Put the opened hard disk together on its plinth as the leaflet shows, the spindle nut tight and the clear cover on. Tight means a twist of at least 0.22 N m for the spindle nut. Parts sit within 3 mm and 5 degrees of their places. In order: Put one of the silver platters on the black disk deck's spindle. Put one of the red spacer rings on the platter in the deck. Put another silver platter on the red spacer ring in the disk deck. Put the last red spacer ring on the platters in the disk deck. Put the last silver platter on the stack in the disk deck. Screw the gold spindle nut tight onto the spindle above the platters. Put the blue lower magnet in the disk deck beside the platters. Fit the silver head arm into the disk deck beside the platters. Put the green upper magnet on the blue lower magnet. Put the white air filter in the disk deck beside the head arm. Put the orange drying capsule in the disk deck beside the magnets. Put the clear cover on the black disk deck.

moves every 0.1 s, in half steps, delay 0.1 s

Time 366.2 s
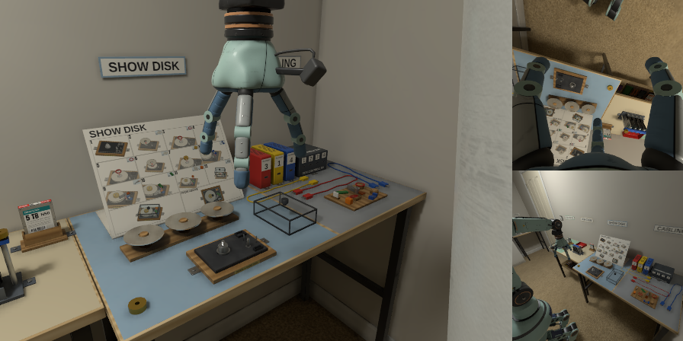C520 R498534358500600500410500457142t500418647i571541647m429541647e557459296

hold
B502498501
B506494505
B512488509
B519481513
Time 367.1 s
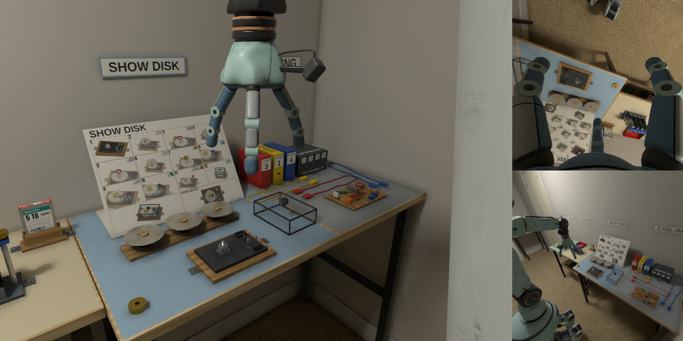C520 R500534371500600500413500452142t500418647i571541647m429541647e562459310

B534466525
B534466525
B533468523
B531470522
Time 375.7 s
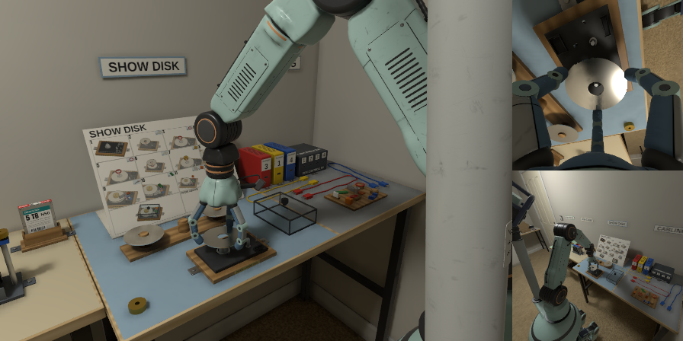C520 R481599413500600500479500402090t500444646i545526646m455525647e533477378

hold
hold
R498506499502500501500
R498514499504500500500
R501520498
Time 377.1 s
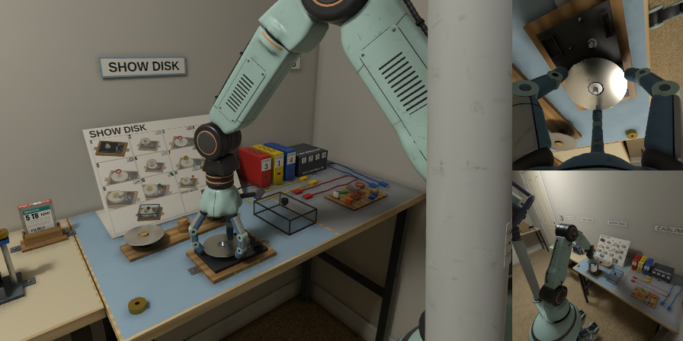C520 R481604413500600502479502402090t500444646i545526646m455525647e531479379

R500512500
R500510500
hold
hold
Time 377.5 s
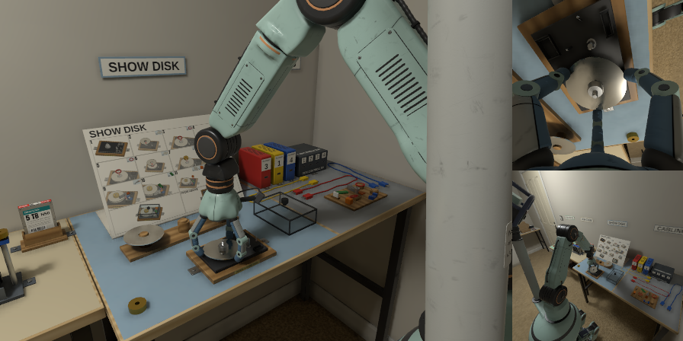C520 R481606413500600502478502402087t500447646i544525647m456525647e530480380

hold
Ri496498500m505498500
Rt500498500i500501500m501500500
Rt500496500i504503500m496503500
Rt500495500i505504500m495503500
Rt500497500i505503500m495503500
hold
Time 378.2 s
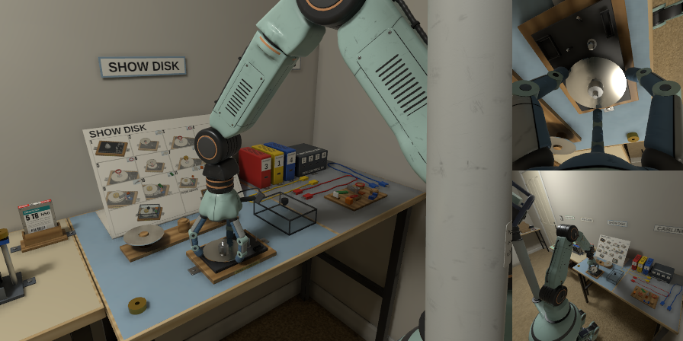C520 R481606413500600502478502402096t500443646i548528647m452528647e530480380

Ri501500500m499501500
hold
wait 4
R500484500
R500466500
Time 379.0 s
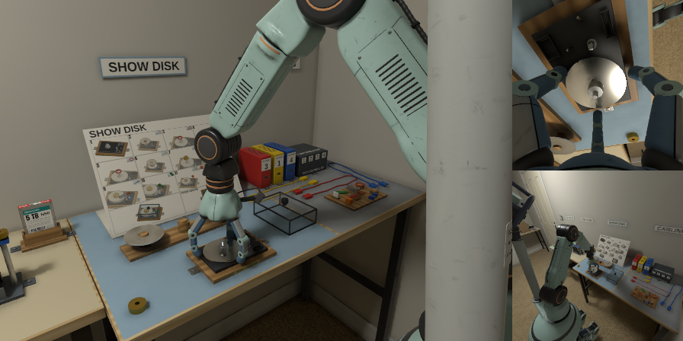C520 R481605413500600502478502402099t500443646i550529647m450529647e530480379

R500448500500502500500
R505442504498506499500
R529448527497510496500
R557460552495516496500t500506500i495497500m505497500
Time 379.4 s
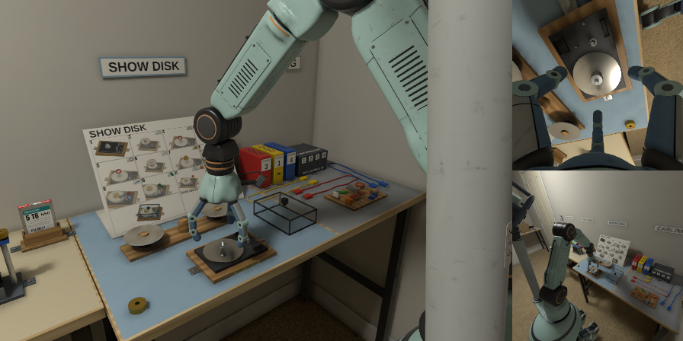C520 R484594415501600501475501403099t500443646i550529647m450529647e536475377

R582482570494518495500t500512500i490494500m510494500
R593498580494518495500t500511500i490494500m510494500
R597506584494518495500t500508499i490494496m510494496
R598508582496518494500t500510493i490494491m510494491
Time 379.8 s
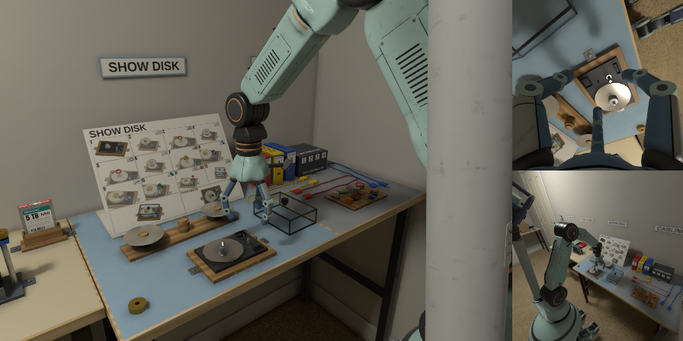C520 R503592431504600495461497408074t500455646i539522646m461523646e543475382

R598508582496518494500t500511489i488494487m512493487
R599506585496518494500t500512488i490494490m510494490
R596506582496516494500t500510493i492495495m508495495
R598508582497516492500i497498498m502498498
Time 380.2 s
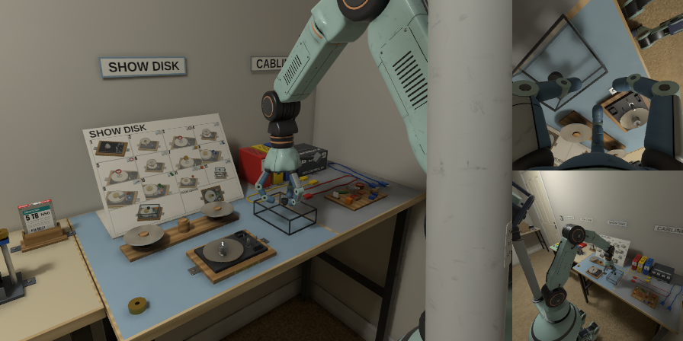C520 R522593447506599492451496413046t500468634i526515634m474515634e547477390

R598508582497518492500i497499499m503498499
R595506583497518492500t500500501i498499499
R595506583497518492500t500494503i495497498m505497498
R600508583497518492500t500499500i499500500m501500500
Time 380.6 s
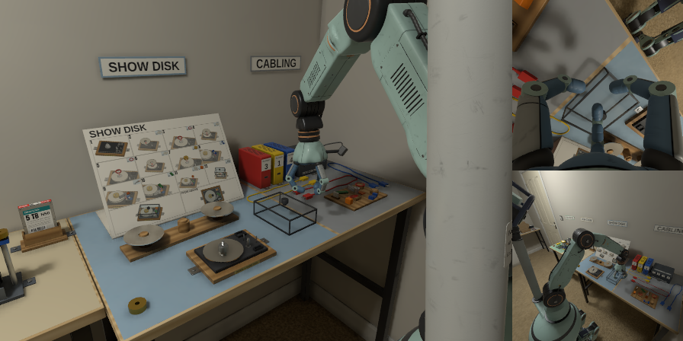C520 R543594465510599487439496421038t500472634i523513632m477513632e553484401

R598508582497516492500t500503498
R596508582497516492500
R595510583497518492500
R591516579497518492500
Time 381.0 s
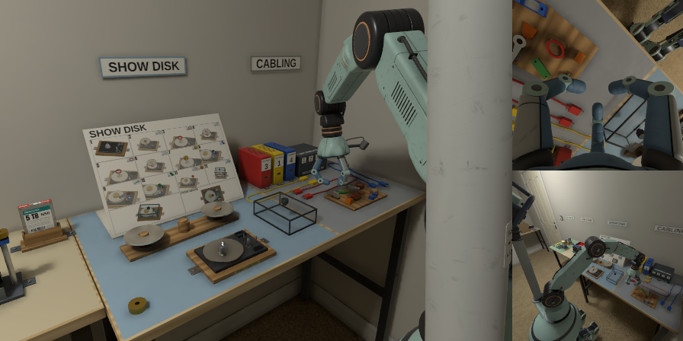C520 R565595483513598483429497430036t500473633i522513632m478513632e561495414

R571532561498516490500
R549546541499514493500
R524544520500508496500
R507534508500504496500
